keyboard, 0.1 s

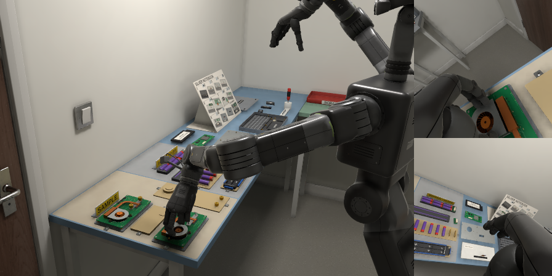R 285 174 1334, 0 100 0, -70 0 71, 96, tips 15 -12 123, 21 106 124, 4 106 125, -13 107 122, -28 104 102. L -80 680 969, -3 100 5, 38 -4 93, 42, tips 15 -20 124, 24 -74 125, 6 -79 125, -10 -43 56, -22 -42 51. Base. Camera 725, 1 37 93, 100 -3 0

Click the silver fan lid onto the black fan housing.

L> w1 k1 j1 x15
